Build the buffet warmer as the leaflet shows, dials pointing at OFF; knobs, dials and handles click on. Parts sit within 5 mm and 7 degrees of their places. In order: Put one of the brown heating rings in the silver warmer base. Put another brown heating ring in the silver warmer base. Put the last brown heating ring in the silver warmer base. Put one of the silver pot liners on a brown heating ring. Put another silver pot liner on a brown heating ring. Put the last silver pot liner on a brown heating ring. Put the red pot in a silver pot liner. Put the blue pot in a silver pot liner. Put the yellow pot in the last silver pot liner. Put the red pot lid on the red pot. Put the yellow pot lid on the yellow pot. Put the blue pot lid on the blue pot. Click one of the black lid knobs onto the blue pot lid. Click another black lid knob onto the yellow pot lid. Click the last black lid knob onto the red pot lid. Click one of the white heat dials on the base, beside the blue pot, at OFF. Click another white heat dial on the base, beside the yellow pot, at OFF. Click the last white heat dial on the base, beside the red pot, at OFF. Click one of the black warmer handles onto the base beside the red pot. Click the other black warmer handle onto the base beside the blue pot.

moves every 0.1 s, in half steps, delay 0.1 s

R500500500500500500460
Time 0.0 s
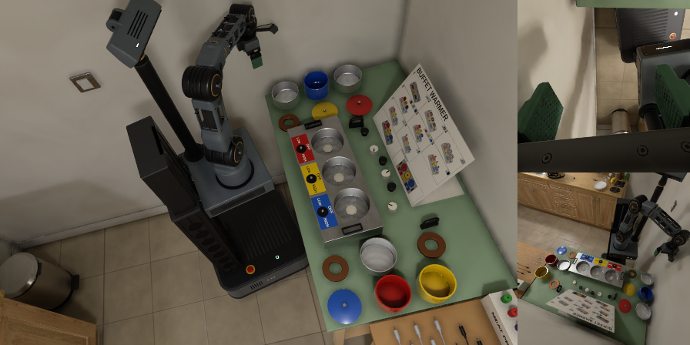C559 R445770531501600501538500408094e419712450

R506494485500502500460
R513488464500506500460
R523486432500512500500
R535494402500516500460
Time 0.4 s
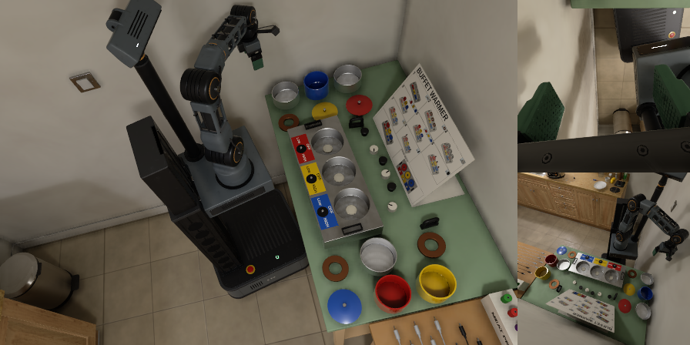C559 R447768525500600501536501407087e418712447

R543498385500516500463
R544500381500516500500
R542500379498518500500
R542500379498518500500
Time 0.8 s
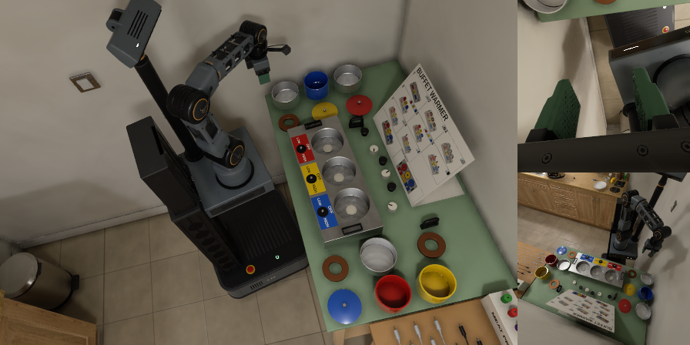C559 R457768501500600501524501403051e410713432

R544500379498518500500
R546500377498518498500
R544500379498518498500
R544500379498518500500
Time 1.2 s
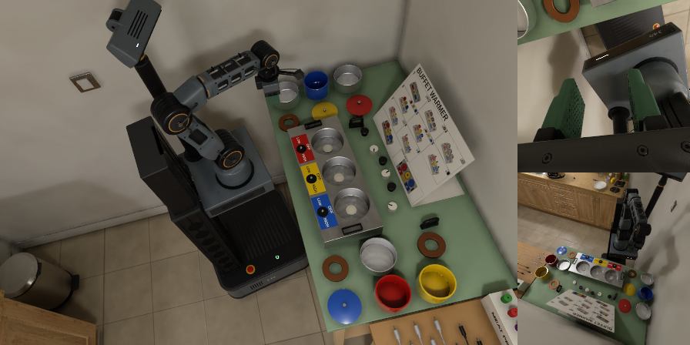C559 R466768474500600501510501401045e396716428

R546500379498518500500
R546500379498518500500
R544498379498518498500
R546500377498518498500
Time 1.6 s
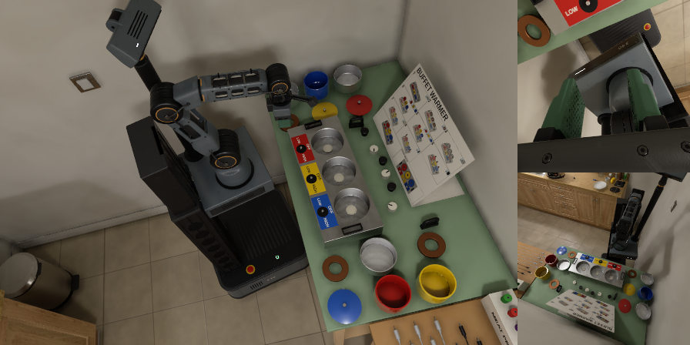C559 R476768448500600501497501400045e391716438

R546500377498518500500
R546500377498518500500
R546500377498518500500
R546502377498518500500
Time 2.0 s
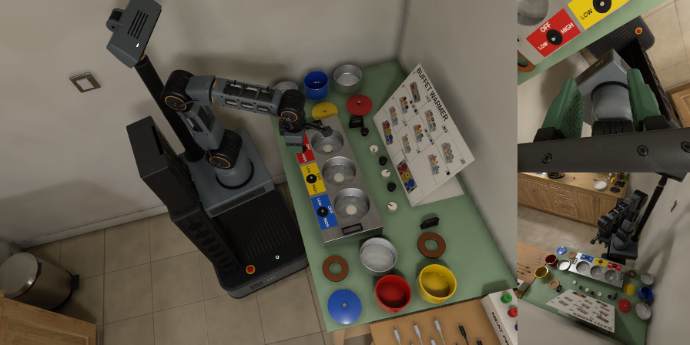C559 R485767422500600501483501401045e402713446

R548502376498520498500
R546502377498518498500
R546500377498518500500
R545502375498518500500
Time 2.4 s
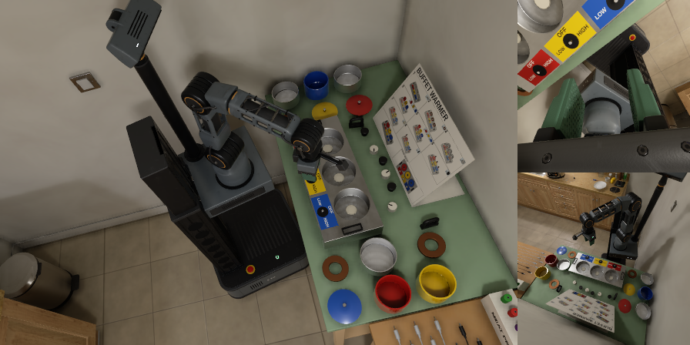C559 R495767396500600501470501405045e420712440

R545502375498518500500
R546504377498518500500
R544520383498518500500
R541544389498518500500
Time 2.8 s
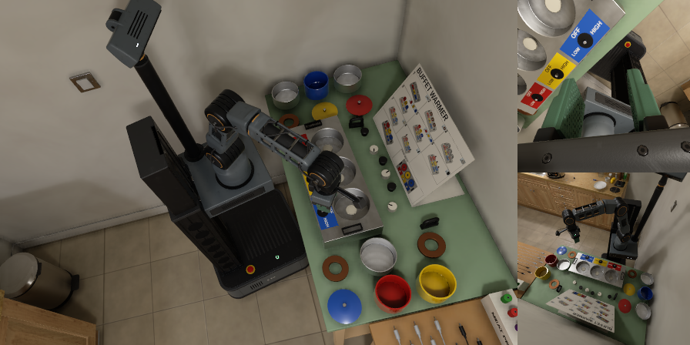C559 R504768369500600501457501410045e437717425

R531576415498518500500
R521606445498518498500
R512622472498518498500
R506628485498518500500
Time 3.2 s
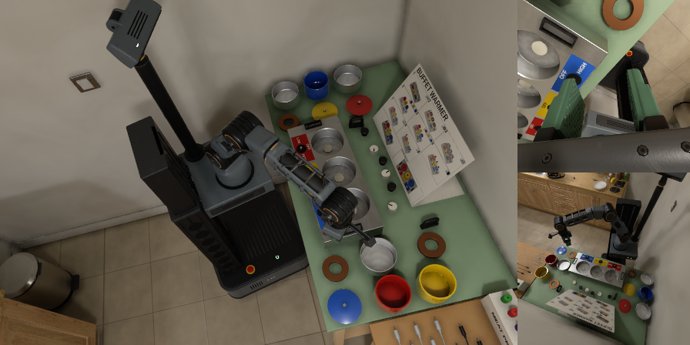C559 R510786353500600501445500416045e449726412

R505630489498518500500
R503630492500518500500
R503626494500518500500
R503624494500518500500
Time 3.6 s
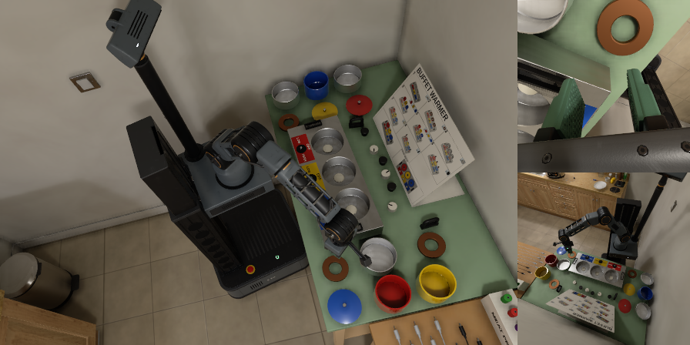C559 R511814351500600501434500425045e454732406

R503606494498516498500
R501582496498512498500
R500548498500506500500
R500518498500502500500
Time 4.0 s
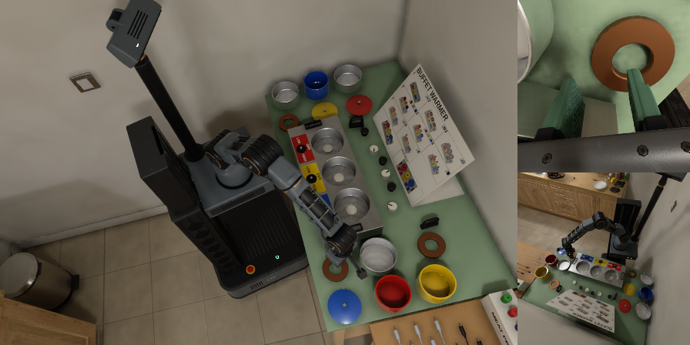C559 R511835350500600500427500432045e460740400

hold
hold
R502502500
R501516496
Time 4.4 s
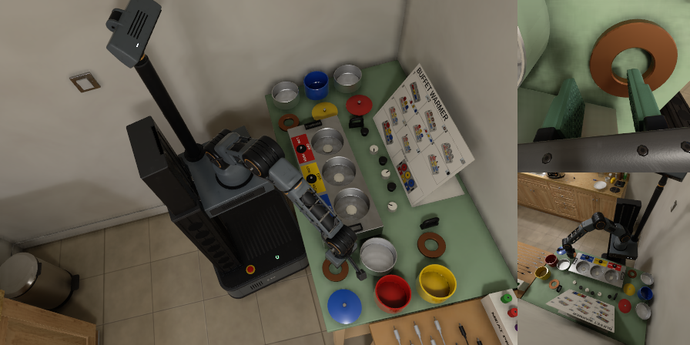C559 R511836350500600500426500432045e460741399

R499528494500500500497
R499532494
R500528498
R498516500
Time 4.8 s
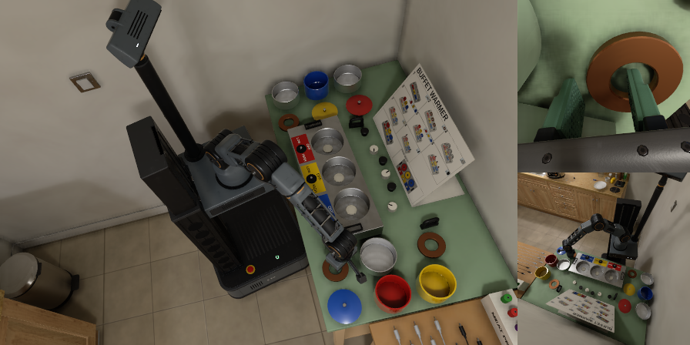C559 R512842349500600500426500432042e462744398

hold
hold
R500498500500500500460
R500500500500500500460
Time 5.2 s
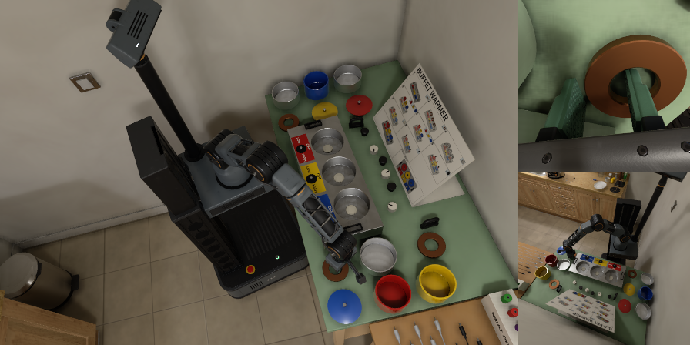C559 R511843349500600500426500432038e462745397

R502500500500500500466
hold
hold
hold
R500476502
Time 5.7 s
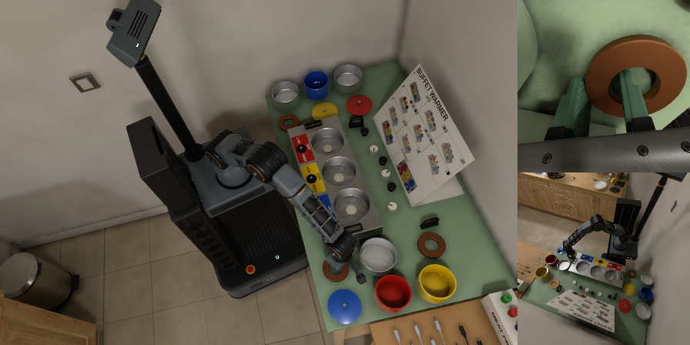C559 R512843349500600500426500432032e462745397

R501448504
R504418514
R510400527
R519400548
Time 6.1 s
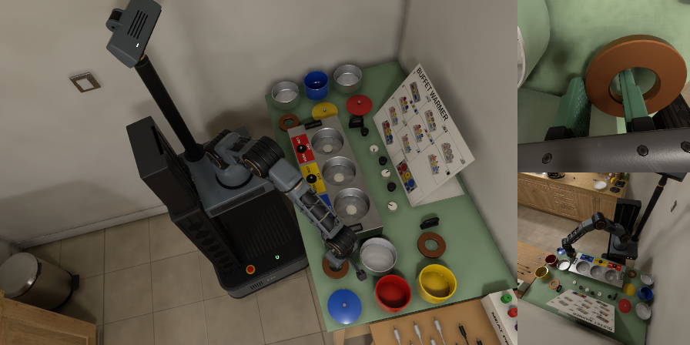C559 R512833350500600500426500432032e460740400

R525416567
R534448588
R538478604
R540498614
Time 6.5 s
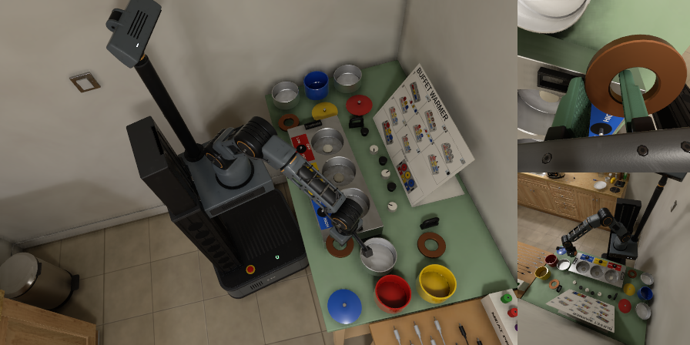C559 R517816364500600500426500432032e456730411

R542506611
R539516608
R536522598
R529524577
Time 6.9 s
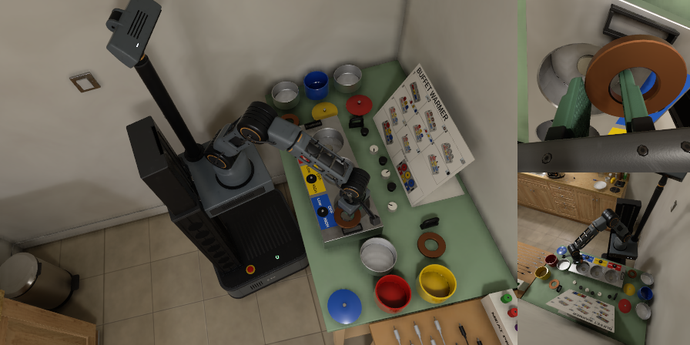C559 R526817388500600500426500432032e459728421

R520522554
R510512527
R503504510
R500500500
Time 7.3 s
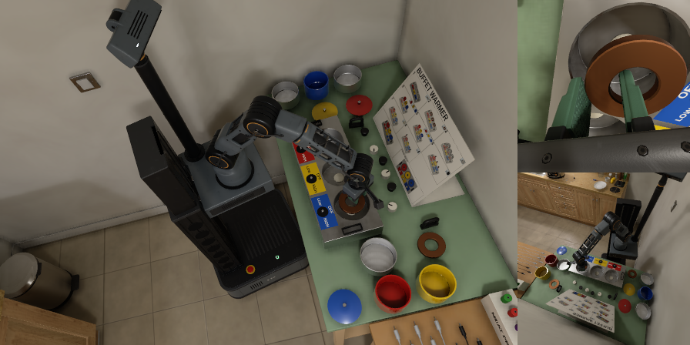C559 R530821401500600500426500432031e462728426

hold
hold
hold
R500506498
R500520498
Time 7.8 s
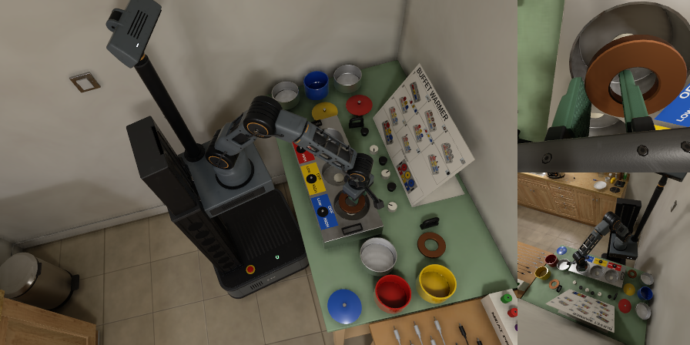C559 R530821401500600500426500432031e462728426

R498532500
R498536500
R500538500
R500538500
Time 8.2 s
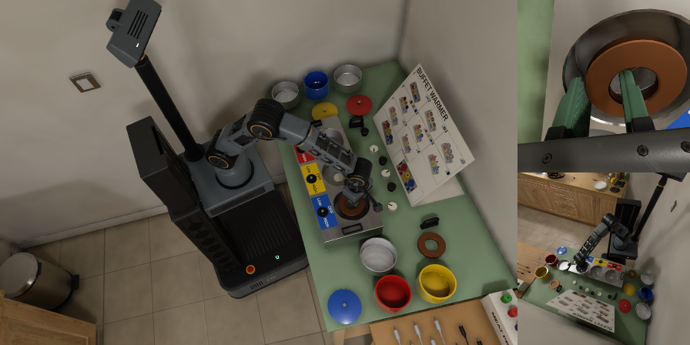C559 R530828401500600500426500432031e464730425

R500534500
R500532500
R500526500
R500518500
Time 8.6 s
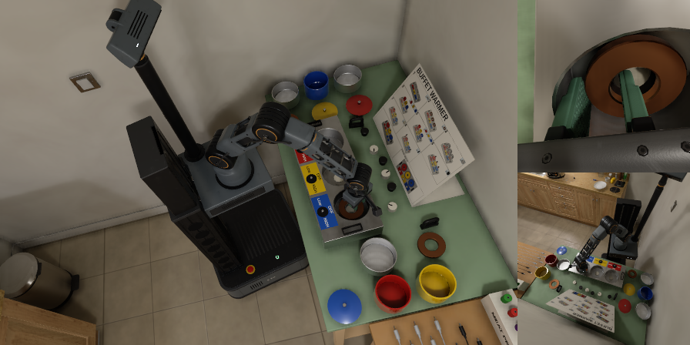C559 R530836401500600500426500432031e467734424

R500510500
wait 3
R500500500500500500510
R500500500500500500504
hold
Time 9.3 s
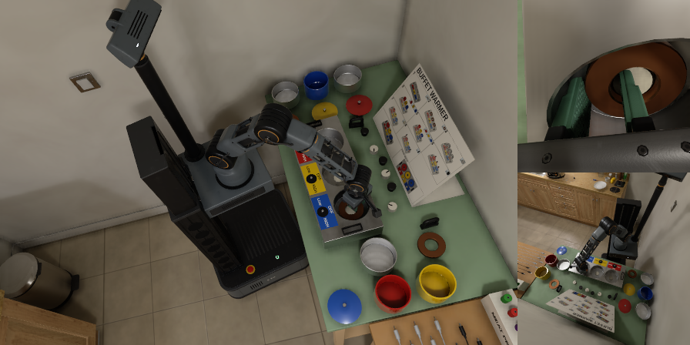C559 R530838401500600500426500432031e469735423

hold
hold
hold
hold
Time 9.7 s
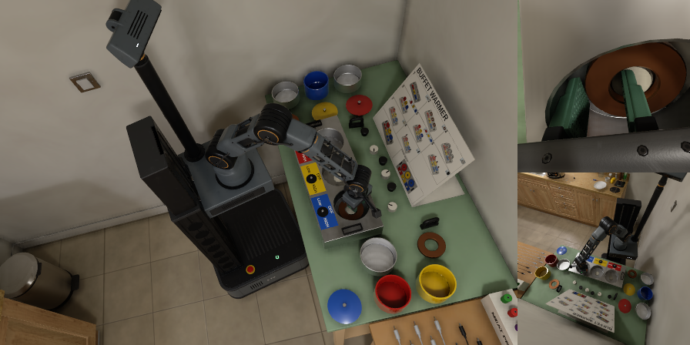C559 R530838401500600500426501432035e468735423

hold
R500478502
R500452502
R502424500
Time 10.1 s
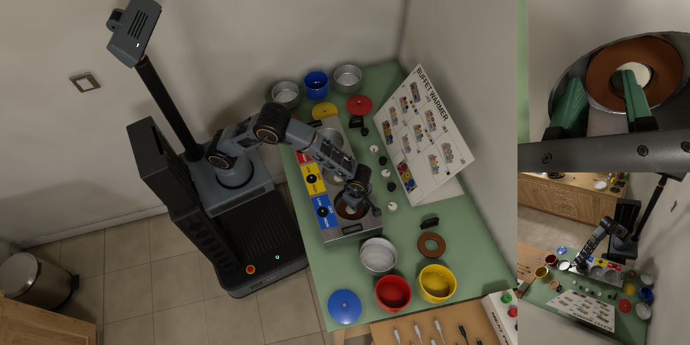C559 R530835401500600500426500432035e468734423

R496406503500498500500
R466410517500488502500
R434420531500478502500
R416428538500474500500
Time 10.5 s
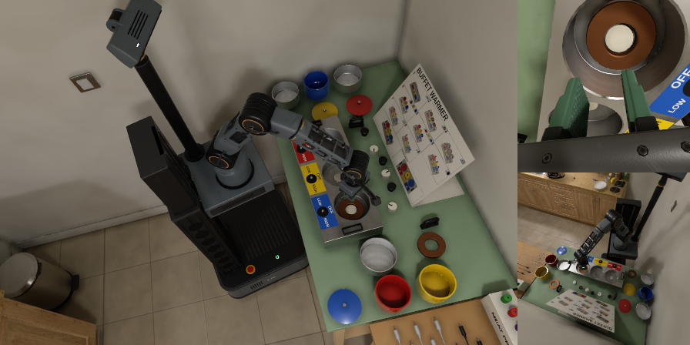C559 R525816403500600500431500428035e459726427

R411430541500474500500
R411432541500474502500
R409436541500474502500
R407452541500474502500
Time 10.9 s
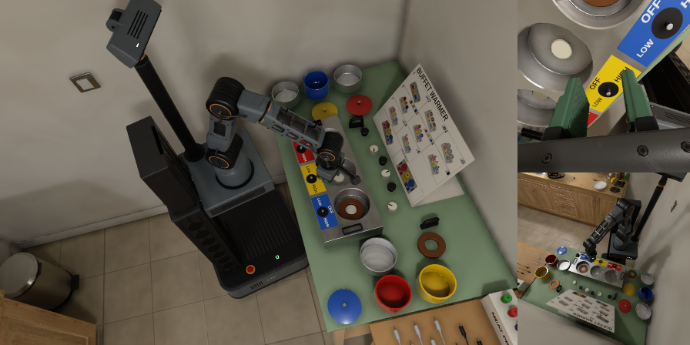C559 R506801412500600500446500416035e437715435

R409470541500474502500
R428496532500480502500
R454516520500486502500
R481518509
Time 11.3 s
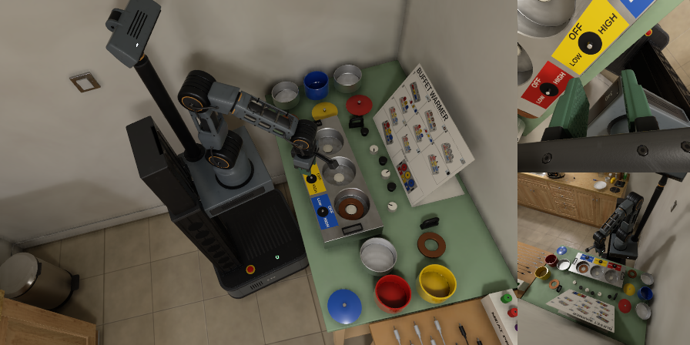C559 R489797419500600499460499408035e417712442

hold
hold
R500500500
B499500501
B494500507
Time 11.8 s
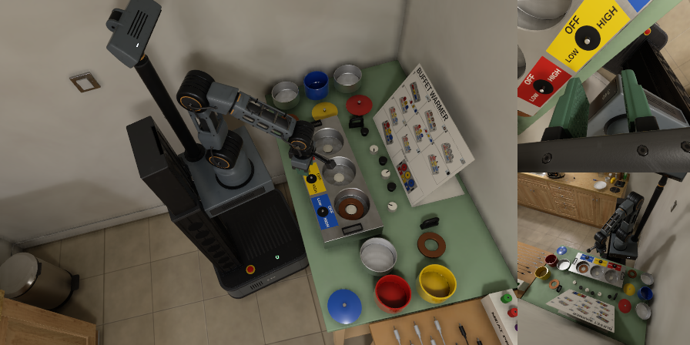C559 R488798420499600499462499407035e415712442

B484500520
R498498500 B471499536
B460498549
B451497559
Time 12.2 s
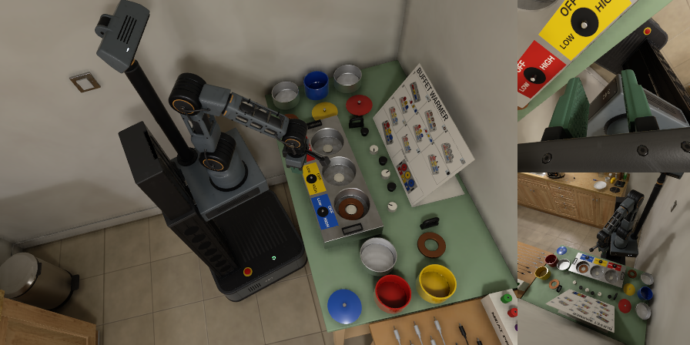C559 R481798423499600499469499405035e409712440

R498500500 B445497565
B440496570
B438496572
B439496571
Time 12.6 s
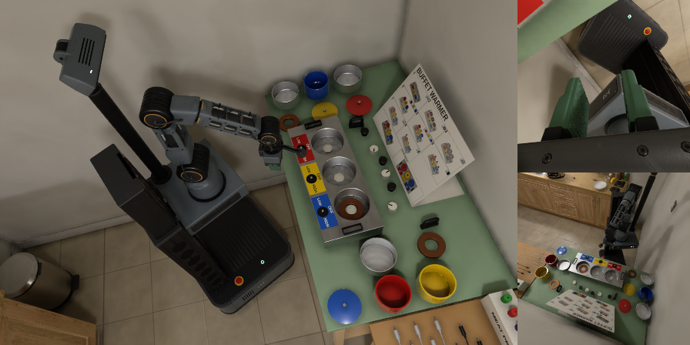C559 R460798428500600499489499401035e387712431

B442496567
B447497562
B455497552
B465498541
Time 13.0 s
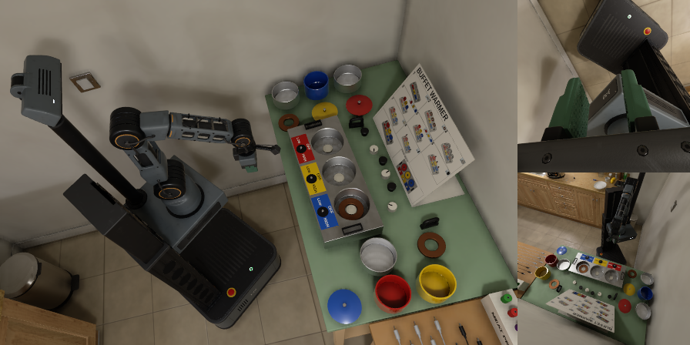C559 R439798427500600499509499400035e366712415

B476499528
B488499512
R504500499 B497499501
B500499491
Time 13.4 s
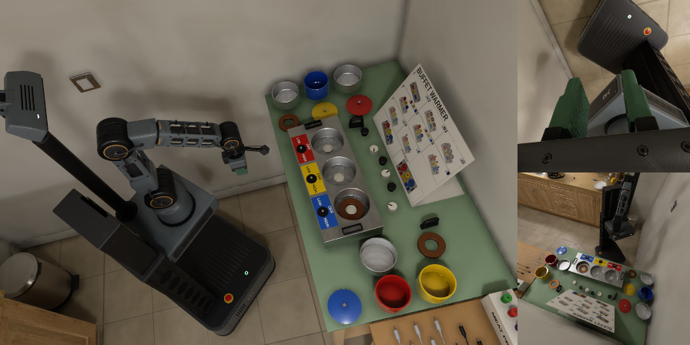C559 R431798426500600499516499401035e358712407

B500499482
R500500500 B500499473
B500499464
B500499456
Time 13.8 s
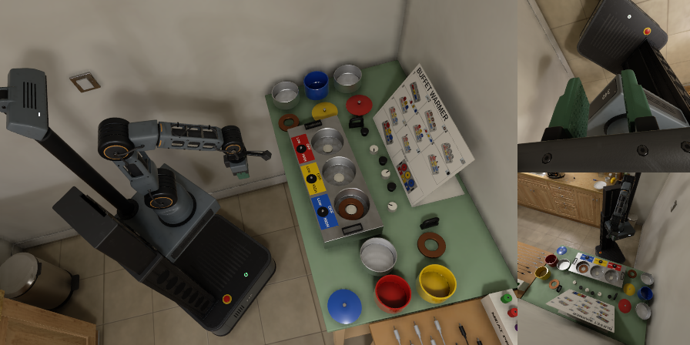C559 R434798421500600499510499401035e359712407

R500500498 B500499449
B500499442
B500499436
B500499430
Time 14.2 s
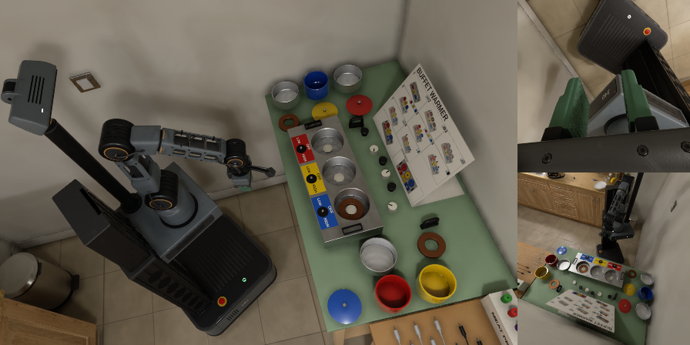C559 R437798407500600499494499400035e361712405

R500500498 B500499427
B500499423
B499499420
B499499418
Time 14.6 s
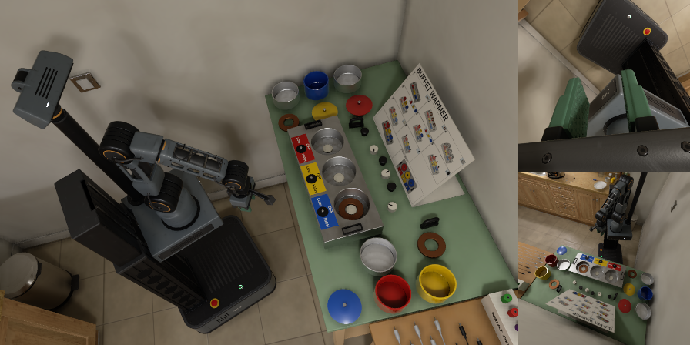C559 R437798387499600499472499404035e363712403

B499499417
B500499418
B500499421
B499499424
